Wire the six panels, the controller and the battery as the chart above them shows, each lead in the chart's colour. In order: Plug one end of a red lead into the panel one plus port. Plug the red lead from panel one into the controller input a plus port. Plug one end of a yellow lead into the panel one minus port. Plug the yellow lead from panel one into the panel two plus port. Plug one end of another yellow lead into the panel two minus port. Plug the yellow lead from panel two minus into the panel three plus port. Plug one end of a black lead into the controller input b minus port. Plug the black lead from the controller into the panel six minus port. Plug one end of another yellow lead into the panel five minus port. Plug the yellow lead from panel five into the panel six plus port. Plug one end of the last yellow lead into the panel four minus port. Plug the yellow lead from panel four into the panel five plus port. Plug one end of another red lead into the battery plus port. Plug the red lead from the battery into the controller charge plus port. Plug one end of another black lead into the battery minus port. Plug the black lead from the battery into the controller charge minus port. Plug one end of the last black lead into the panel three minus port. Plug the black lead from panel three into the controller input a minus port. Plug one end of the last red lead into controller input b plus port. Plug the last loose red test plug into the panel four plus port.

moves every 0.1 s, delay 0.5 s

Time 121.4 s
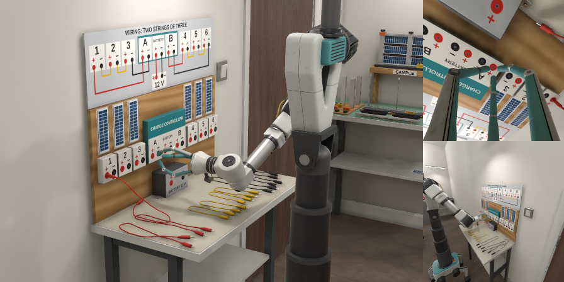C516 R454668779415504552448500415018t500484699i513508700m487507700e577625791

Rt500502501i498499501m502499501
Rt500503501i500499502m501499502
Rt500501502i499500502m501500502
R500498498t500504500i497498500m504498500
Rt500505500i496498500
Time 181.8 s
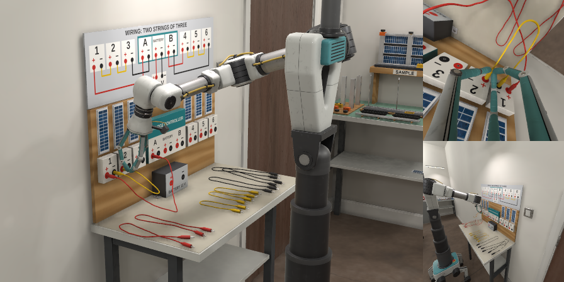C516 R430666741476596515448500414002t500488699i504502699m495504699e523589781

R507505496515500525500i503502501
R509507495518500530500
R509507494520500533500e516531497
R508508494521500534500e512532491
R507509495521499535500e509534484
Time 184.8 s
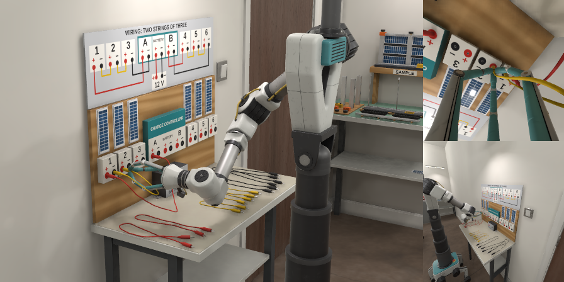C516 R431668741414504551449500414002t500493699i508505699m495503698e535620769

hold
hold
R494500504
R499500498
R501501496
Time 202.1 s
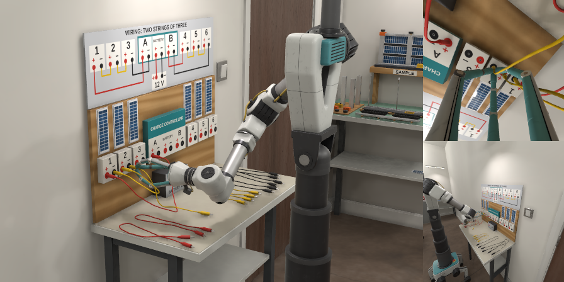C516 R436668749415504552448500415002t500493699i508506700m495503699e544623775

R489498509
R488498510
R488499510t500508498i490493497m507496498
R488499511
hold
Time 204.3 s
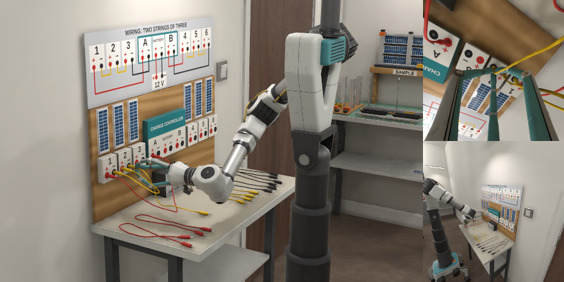C516 R436668749415504552448500415006t500492700i509507700m493504699e544623775

R525486493477510467500e492484508
R522491494478520471500
R520496494478528474500
R519499496478532477500e482507479
R519502499477533480500e486498490
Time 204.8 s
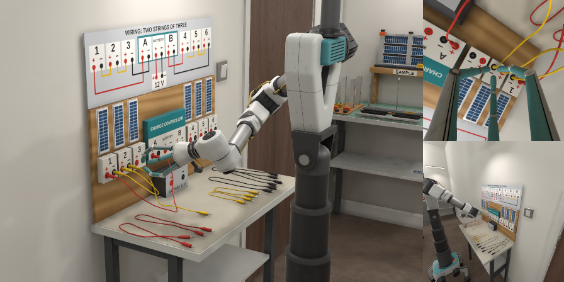C516 R444663747424543548447500415018t500484699i514508699m487508699e547615786

R520503502476534483500e489485504
R520504505476535486500e497476517
R520505506475535489500t500503500i499499500m501499500e506473526
R521507507474536492500t500502500m502499500e517475532
R522508506475536496500t500508497i491494497m509495497e529488530
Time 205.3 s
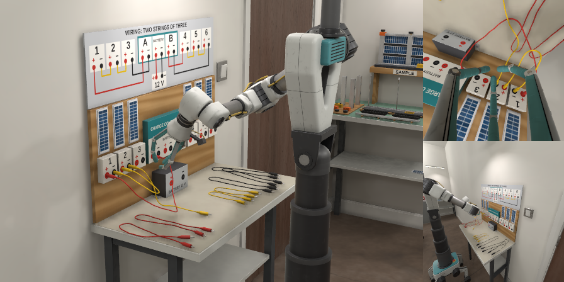C516 R456662745463584540426499433020t500484699i514508699m486508699e542613784

R524510505482539499500t500501500i498498500m502499500e533503521
R525512503490542500500t500506498i494496498m506497498
R526514501496544500500t500498502i503502502m497501502
R525515501499544500500t500503499i495498499m504497499
R524516501500545500500t500497502i503502502m497502502
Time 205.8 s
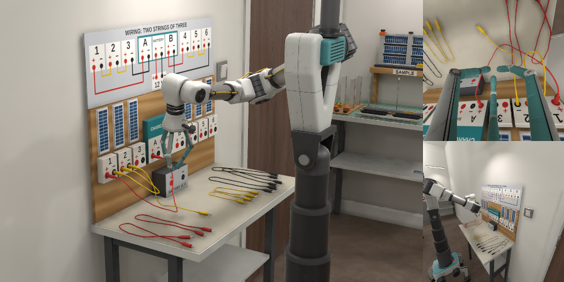C516 R467666746497599516402500479017t500486699i513508699m487508699e541605790

R523516502501545500500t500498501
R522517503501545500500t500497501
R521517502500545500500
R520517502500545500500e526518496
R519518502500545500500
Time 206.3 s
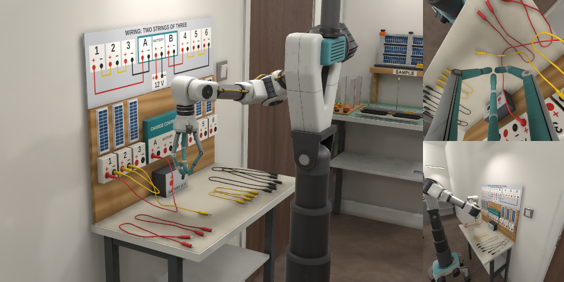C516 R478672747500600499411501545005t500490698i507504698m492504698e556612795

R517518502500545500500
R515519501500544500500
R513517501500540499500
R510516500501535499500
R507514500501525500500
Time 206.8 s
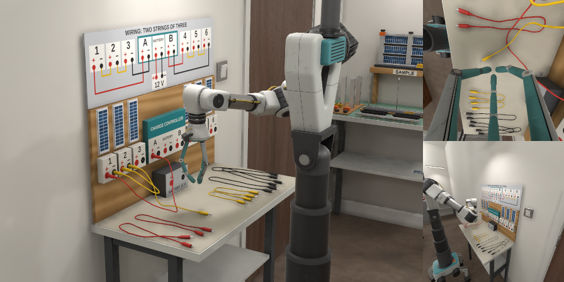C516 R487679748500600499453501588012t500487699i510506700m489507700e565619793

R504512499501517500500
R502508499
hold
hold
hold
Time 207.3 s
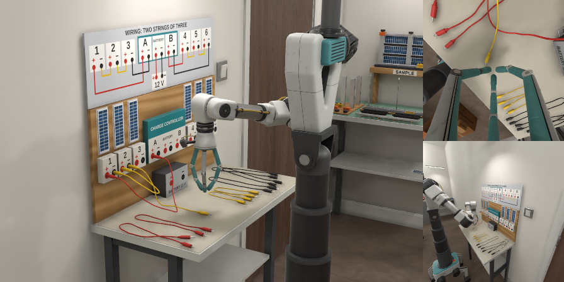C516 R493687749500600499513501599012t500487699i510506700m489507700e574627788

hold
R497505495500495500500
R492510492500489500500e493497501
R489515489500485500500
R488515489501483501500
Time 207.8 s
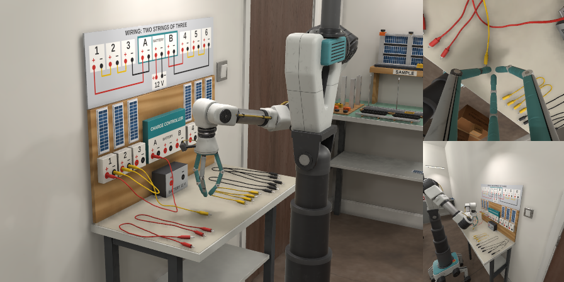C516 R494690750500600500527500596012t500487699i510506700m489507700e576630786

R489516488500483501500
R489515488500484501500
R490515490500487500500
R492515492500489500500
R495514495
R498512497
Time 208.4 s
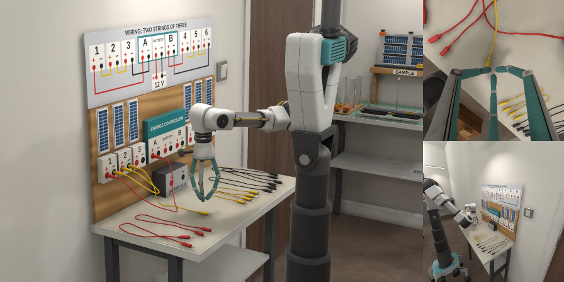C516 R491695747500600500513500599012t500487699i510506700m489507700e573629785

R500510498
R501509498
R501509499
R501509499
R500506499
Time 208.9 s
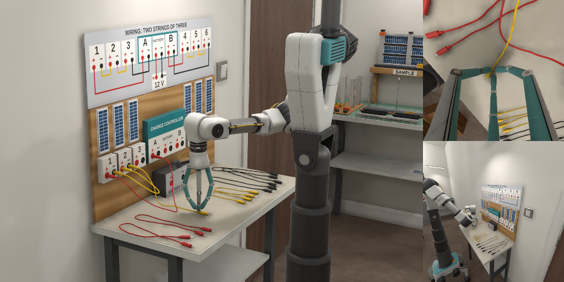C516 R487702743500600500494500600012t500487699i510506700m489507700e569630783

Ri497498500m502497500
R500501499i496497500m504497500
R500500499
Ri495497500m505497500
Ri495498500
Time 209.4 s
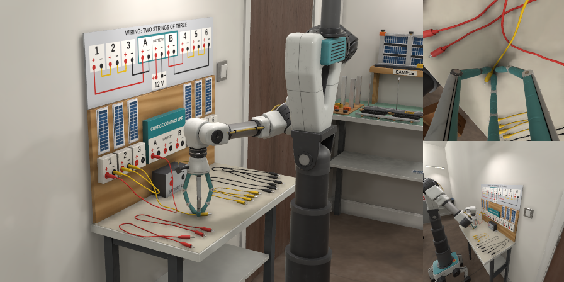C516 R487707743500600499493501600012t500487700i510506699m489507699e569631782

Ri496498500m505496500
Ri500500499
Rm506496499
Rm507496499
Ri501500500
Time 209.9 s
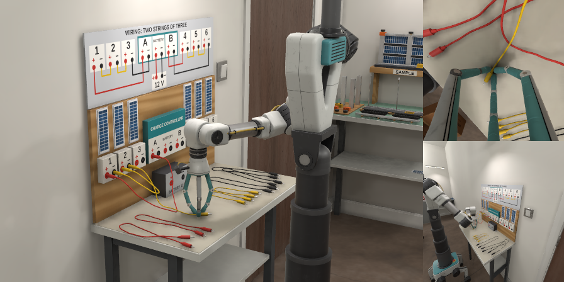C516 R487706743500600500493500600009t500486700i507504700m490507700e569631782

Rm503498499
R500500498t500506498i495497498m507495497
R500499498t500510497i490494496m512492495
R500496498
R500492499
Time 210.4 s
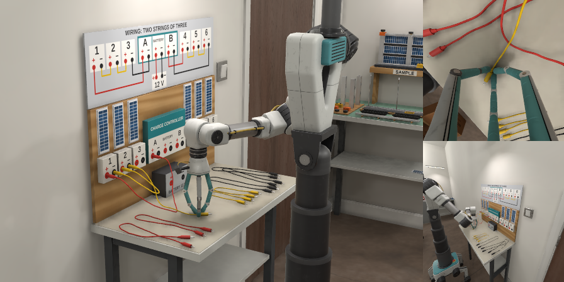C516 R487706743500600500493500600007t500486700i505503699m492506700e569631782

R500488499m510492495e499495507
R500483499
R500478499500499500500
R499472498500497500500
R497465497500492500500
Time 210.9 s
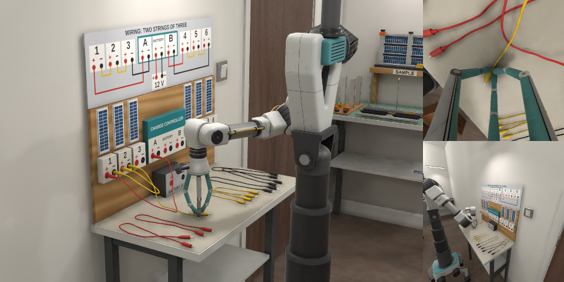C516 R487706743500600499493501600003t500487699i504502698m495505700e569631782

R494457497501483499500
R490453497501474499500
R486450498501465498500e472470515
R483452500501460498500e469464517
R481455501501457498500e466454521
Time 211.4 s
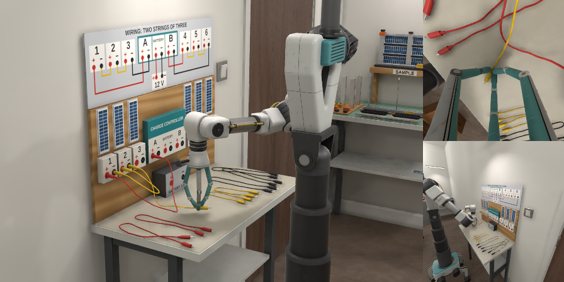C516 R486698743500600499491500600003t500487699i504502698m495505700e567628785

R479460502501456498500e467455518
R479465502501455498500e470459513
R478470502501455498500
R478474503502455498500
R477477504502455499500
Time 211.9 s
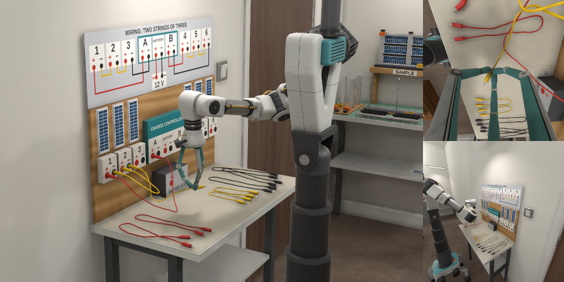C516 R482680743501600501455500589003t500487699i504502698m495505700e558620789

R477480505502455499500
R477483505502455500500
R476486505503455500500
R475489507503455501500
R475493508503455501500
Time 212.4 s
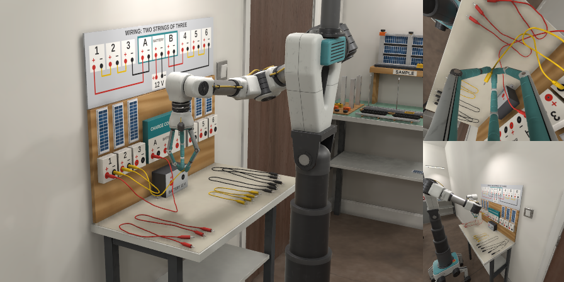C516 R472665744502600504409500542003t500487699i504502698m495505700e545603794

R473497509502454502500e493482503
R473503510502454502500
R472509511502458502500
R473515512501463502500e496501496
R476518511501473501500e497507494
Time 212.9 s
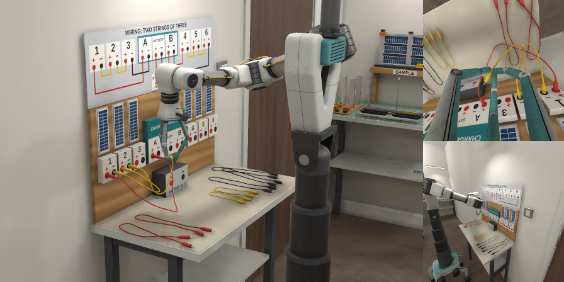C516 R462659748499600508403501477003t500487699i504502698m495505700e538594794

R481519509
R488516506
R494509502
hold
hold
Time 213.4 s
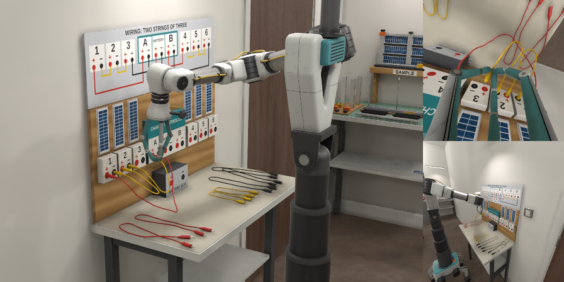C516 R449661752492599507436500423003t500487699i504502698m495505700e535589793

hold
R497501500500502501500
R495503502501504501500
R494503502501504501500
R494501502
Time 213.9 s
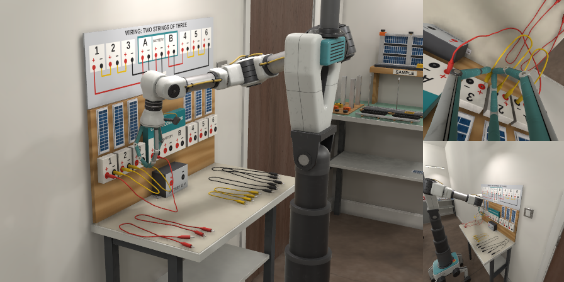C516 R444667755490599506447500415003t500487699i504502698m495505700e533591791

R495499501
R496498501
R496498501
R497499501
hold
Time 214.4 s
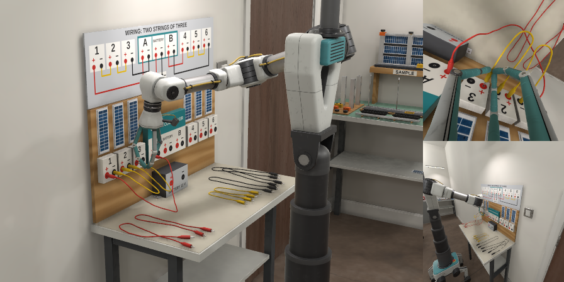C516 R442668756490599507444500417003t500487699i504502698m495505700e533592790

R498499500
hold
hold
R499498500
hold
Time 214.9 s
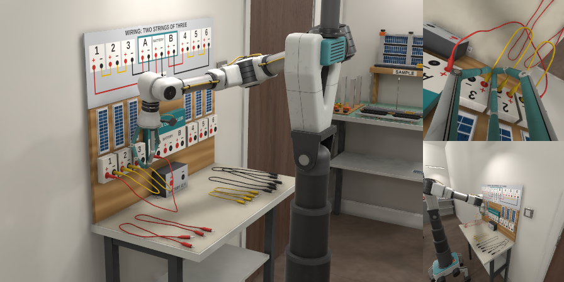C516 R441668757490599507443500418003t500487699i504502699m495505699e532592789

R499497500502500502500t500514495i485492493m515489492
R500496500504500506500t500518493i480489490m521486489
R500495500507500510500
R499494500508500512500t500518493i480489490
R497494500507500510500m520486489
R495495502505500507500t500516494i481490491m518487490
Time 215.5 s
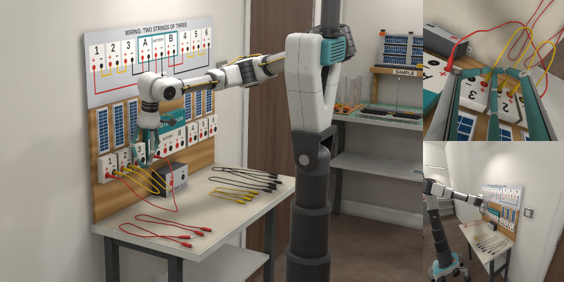C516 R440668757490599507443500418003t500487699i504502699m495505699e532592789

R496497500503500504500t500510497i488494495m511491494
R500498499t500506499i493497498m506494497
R501498498501500502500t500505499i494498498m505495498
R502499498502500503500t500503499i499500499m500497499
R502499498504500506500t500501500i504503500m495501500
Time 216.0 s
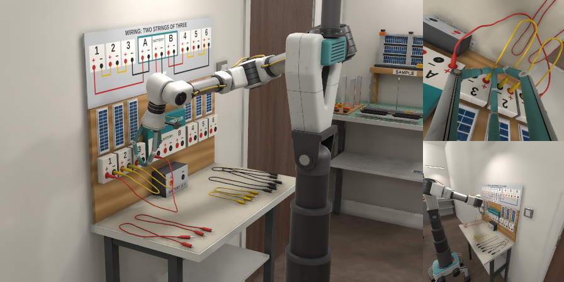C516 R440667758478596516443500418001t500489698i504501698m497505699e535593792

R503500498508500511500t500500501i506504501m494501500
R505502497512499517500
R507505496517499524500i504502501
R509507495520498530500t500501499m499501500e524527502
R509508494522498533500
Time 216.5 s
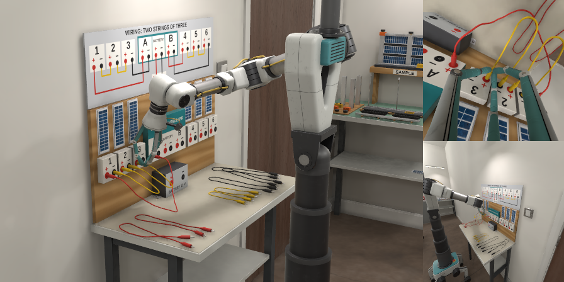C516 R440666758474595518443500418003t500488699i505502699m495505699e536594792

R509508494523497534500
R508509495522497534500
R507510496522497534500e515532485
R506511497522497534500e508530480
R505510496520497532500e503527478
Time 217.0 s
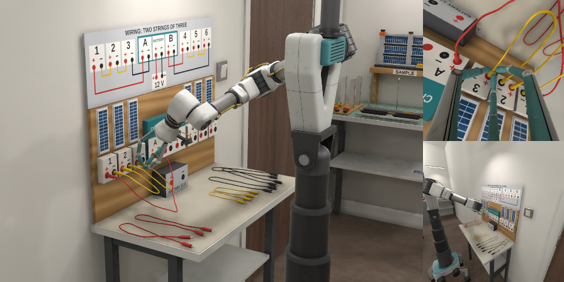C516 R440667759447576537444500417012t500488700i511507700m490506699e543601794

R504508496517497526500e500523479
R502504497512498518500e499515484
R500501499506499510500
R499500499t500504500i495497499m504498500
hold
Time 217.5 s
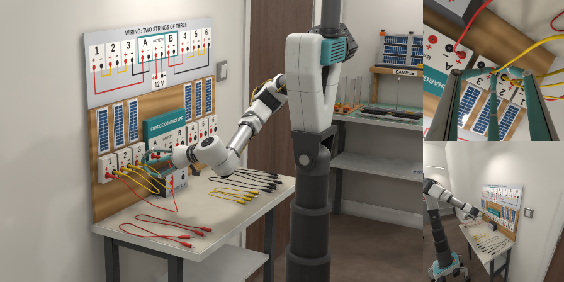C516 R441668759418522552447500415012t500488699i511506700m489506699e550617787

Rt500504500i495498500m504498500
Rt500499500i501500500m504497500
Rt500501499i498499499m501499499
Rt500507497i490494495m508495496
R499498500
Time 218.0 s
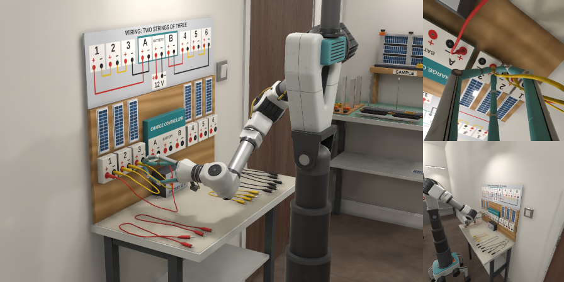C516 R441668758415503552448500415008t500490699i509505699m491506699e550621782

R499497500
R499497501i492494497m506497498
R497497502
R496498503
R494498504
